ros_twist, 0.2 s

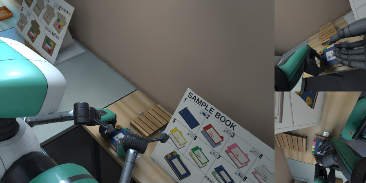R 477 55 63, 48 84 -27, -13 -24 -96, 17, tips 15 31 125, 21 63 125, 4 63 126, -12 63 121, -28 65 110. L 445 131 37, 5 0 -100, -98 -22 -5, 12, tips 15 -28 124, 15 -66 125, 6 -44 68, -9 -41 60, -21 -39 54. Base. Camera -54 -510 1000, 52 52 -68, 73 -68 4

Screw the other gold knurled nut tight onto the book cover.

right_twist: {linear: {x: 0.000, y: 0.000, z: 0.000}, angular: {x: 0.00, y: 0.00, z: 0.00}}
right_gripper: {position: 0.018}
right_thumb: {thumb_x: 0.000, thumb_y: 0.000, thumb_z: 0.000}
right_index: {index_x: 0.000, index_y: 0.000, index_z: 0.000}
right_middle: {middle_x: 0.000, middle_y: 0.000, middle_z: 0.000}
right_ring: {ring_x: 0.000, ring_y: 0.000, ring_z: 0.000}
right_little: {little_x: 0.000, little_y: 0.000, little_z: 0.000}
left_twist: {linear: {x: 0.000, y: 0.003, z: 0.002}, angular: {x: 0.01, y: 0.00, z: 2.02}}
left_gripper: {position: 0.005}
left_thumb: {thumb_x: 0.000, thumb_y: -0.012, thumb_z: 0.000}
left_index: {index_x: 0.000, index_y: 0.002, index_z: 0.002}
left_middle: {middle_x: 0.000, middle_y: 0.000, middle_z: 0.000}
left_ring: {ring_x: 0.000, ring_y: 0.000, ring_z: 0.005}
left_little: {little_x: 0.000, little_y: 0.000, little_z: 0.010}
cmd_vel: {linear: {x: 0.000, y: 0.000}, angular: {z: 0.00}}
